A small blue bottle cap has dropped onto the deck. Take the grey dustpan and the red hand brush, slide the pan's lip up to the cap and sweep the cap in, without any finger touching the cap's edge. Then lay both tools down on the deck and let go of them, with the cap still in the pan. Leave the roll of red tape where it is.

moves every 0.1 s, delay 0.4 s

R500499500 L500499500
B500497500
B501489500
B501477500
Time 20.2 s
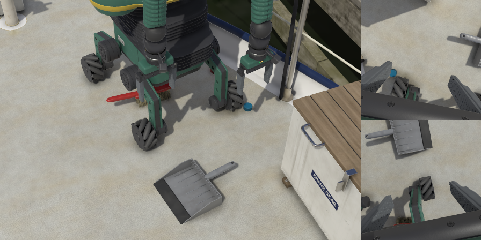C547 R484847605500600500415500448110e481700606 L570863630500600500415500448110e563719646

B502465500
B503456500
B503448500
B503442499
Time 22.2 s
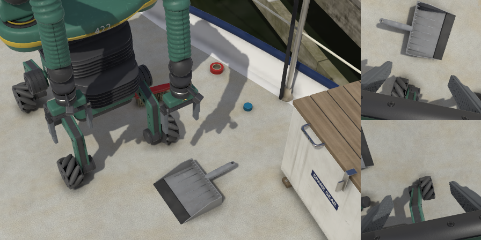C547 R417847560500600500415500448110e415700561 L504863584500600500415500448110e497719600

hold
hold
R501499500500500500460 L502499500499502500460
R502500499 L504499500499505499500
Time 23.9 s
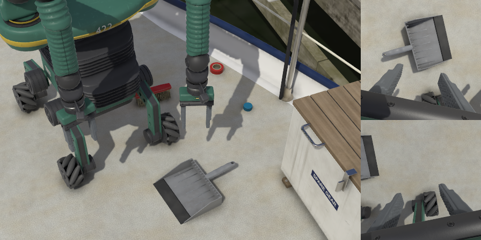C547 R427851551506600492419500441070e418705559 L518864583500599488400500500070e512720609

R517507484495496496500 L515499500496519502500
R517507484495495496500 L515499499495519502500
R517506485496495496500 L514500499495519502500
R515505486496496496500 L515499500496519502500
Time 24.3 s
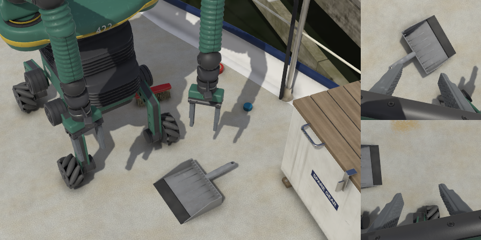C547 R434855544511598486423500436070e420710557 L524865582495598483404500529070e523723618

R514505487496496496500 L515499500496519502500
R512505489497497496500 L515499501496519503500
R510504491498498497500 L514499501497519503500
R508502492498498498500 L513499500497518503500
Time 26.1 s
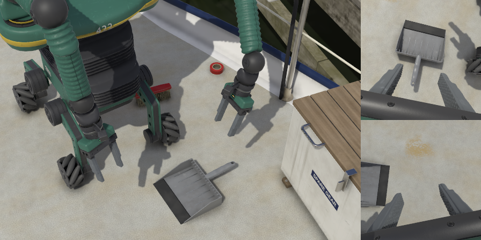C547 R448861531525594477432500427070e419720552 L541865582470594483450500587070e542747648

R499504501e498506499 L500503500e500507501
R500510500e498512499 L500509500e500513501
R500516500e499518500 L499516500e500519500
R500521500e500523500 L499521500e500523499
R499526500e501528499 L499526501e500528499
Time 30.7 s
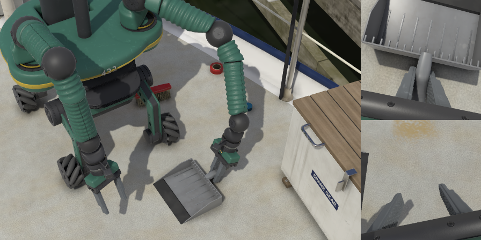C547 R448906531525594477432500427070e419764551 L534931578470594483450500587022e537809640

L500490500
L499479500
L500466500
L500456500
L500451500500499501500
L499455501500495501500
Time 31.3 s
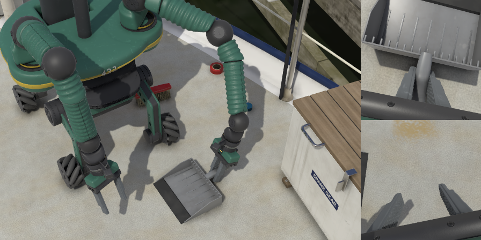C547 R448906531525594477432500427070e419764551 L534930578471594483450500587022e537808640

L498465503500489501500
L497478506500485501500e503478513
L497489507500483501500e502486510
L497496508499482501500e500487504
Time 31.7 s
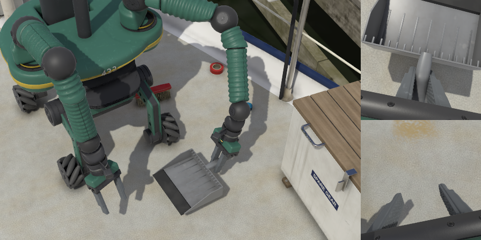C547 R448906531525594477432500426070e419764551 L534914578471594483449501586022e541793642

L497498507499482501500e499488501
L497498507500483501500
L497497507500484501500
L497497508500483501500
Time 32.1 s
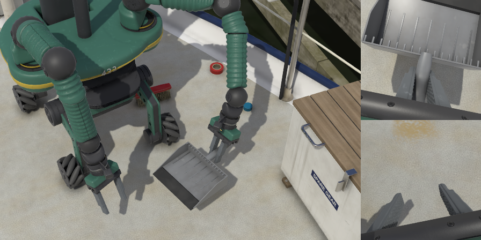C547 R448906531525594477432500426070e419764551 L534904580476594477433500574022e542781646

L497498507500482501500
L498498507500483501500
L498498506500485501500
L498497505500488500500
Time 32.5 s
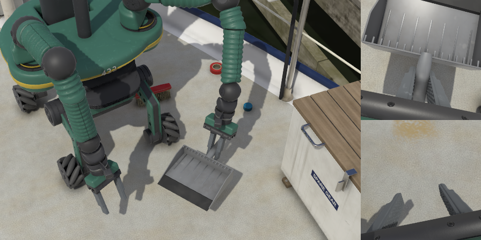C547 R448906531525594477432500427070e419764551 L533904583482594471416500554022e540775645

L498497504499492500500
L499497502499496500500
hold
hold
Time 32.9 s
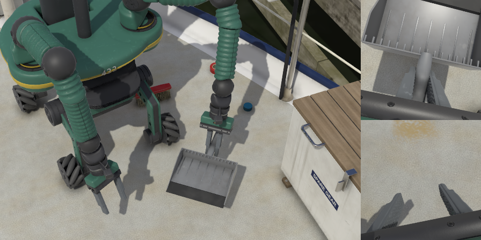C547 R448906531525594477432500427070e419764551 L532905586489594468405499532022e537769641

hold
L499498500 B499498501
B497492504
B493483509
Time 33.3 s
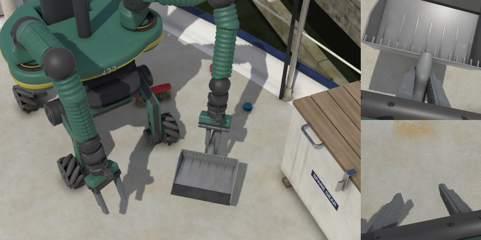C547 R448906531525594477432500426070e419764551 L532904587492594467403500524022e536767638

B489474515
L499496500499499499500 B485465519
B482458523
L500497500 B480452527
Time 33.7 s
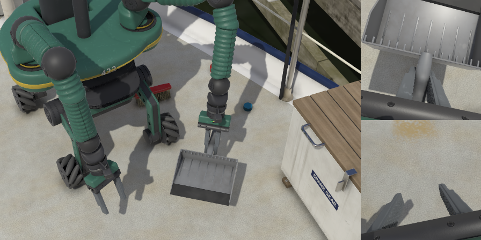C547 R448906531525594477433499426070e418764551 L531905587492594467403499523022e535767639

B478447530
B476443532
B475439533
B475437535
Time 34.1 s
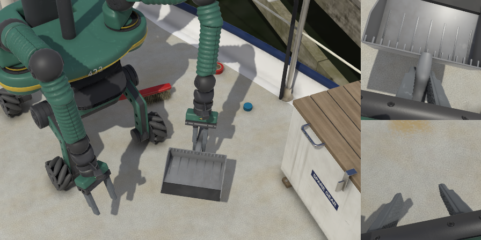C547 R439906530526594478437500423070e408765549 L519904591494594467401500517022e519767641

B474436535
B474437535
B475440534
B477444532
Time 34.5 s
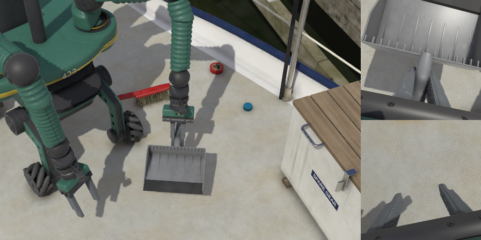C547 R424906528528594481444500417070e392765544 L498904596498594466400500508022e494767647

B479448529
B481453525
B483460522
B486468518
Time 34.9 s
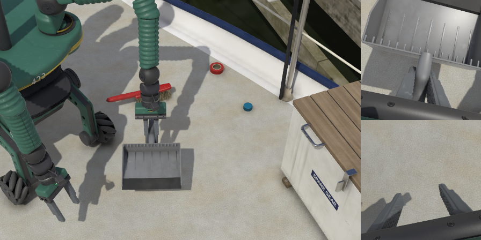C547 R409906524530594484454500411070e375764536 L475904600501594466400500497022e465767650

B490476513
B494485509
B497494504
B499501505
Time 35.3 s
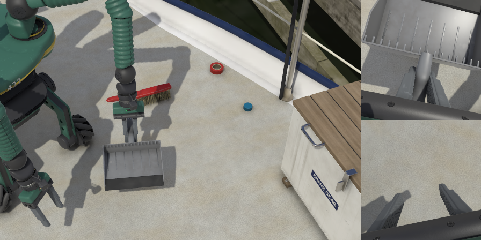C547 R397906520531594487461500408070e362764530 L457904601504594467401500489022e443767650

B498507514
B495513525
B492519535
B490524545
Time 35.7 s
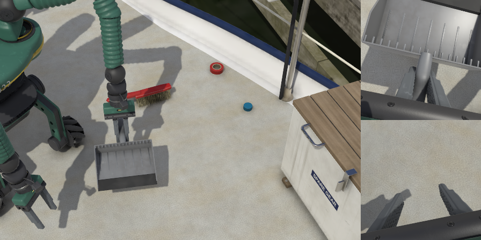C547 R393906518532594488464500407070e358764527 L451904601505594467401500486022e436767650

B488528554
B487531562
B485534569
B483536573
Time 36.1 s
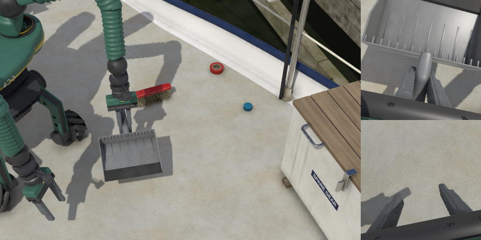C547 R402906529532594490470500405070e366764535 L453904616507594467402500479022e435767663

B482538576
B482539578
B483540579
B483539577
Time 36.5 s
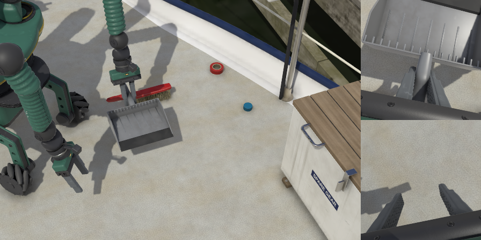C547 R421906560534594496488500401070e385764560 L455904655513594469408500462022e429767698

B483537574
B484534569
B486532563
B488528556
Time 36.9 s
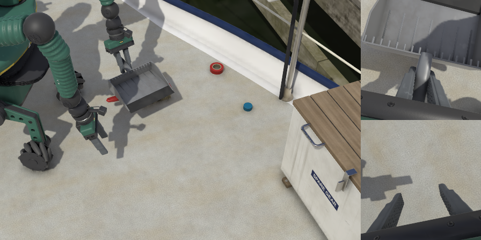C547 R436906604534594504512500401070e401764595 L447904704520594473419500441022e411767740

B490524548
B492519538
B494514528
B497509517
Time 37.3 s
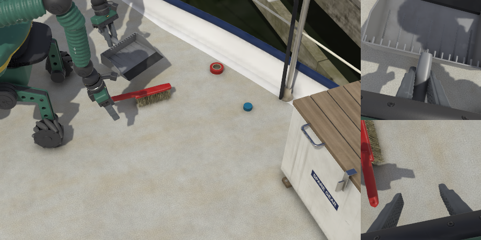C547 R440906646532594510532499405070e408764630 L430905746525594477433500425022e387767773

hold
hold
hold
hold
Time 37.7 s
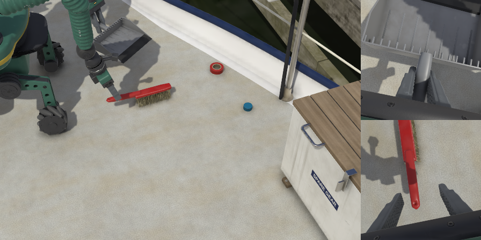C547 R438906669531594514544499410070e408764649 L417905768528594481443500418022e371767790

hold
R502504501500501500500
R504511502
R508521505500503500500
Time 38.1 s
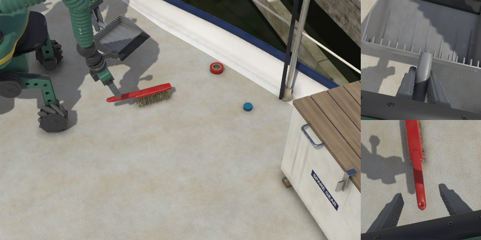C547 R438906671530594515545500410070e409765651 L416904769528594481444500417022e370767791

R511529507500504499500
R513535508500504499500
R512534507501504500500
R509525506501503500500
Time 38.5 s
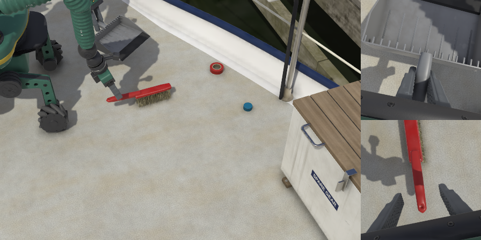C547 R440909672530594514543500410070e409767652 L416904770528594481444500417022e369767791

R506515504500502499500
R504506502500501499500
hold
hold
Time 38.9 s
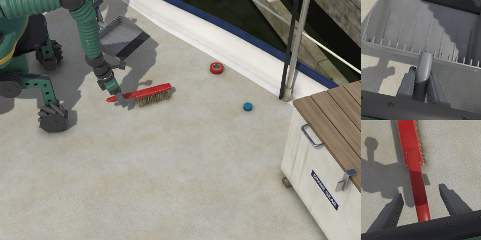C547 R445924675531594513538500407070e411781656 L416905769528594481444500417022e369767791

hold
hold
hold
R500498501
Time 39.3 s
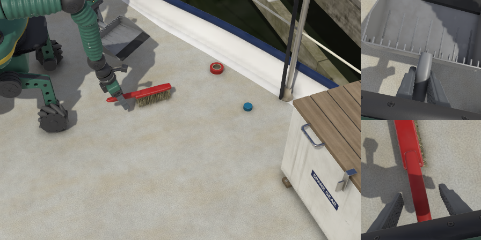C547 R446927676532594513537500407070e411786657 L416905769528594481444500417022e369767791

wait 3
R500499500500500500460
R500499500500500500460
R500498500500500500460
R500498500500500500460
R500498500500500500466
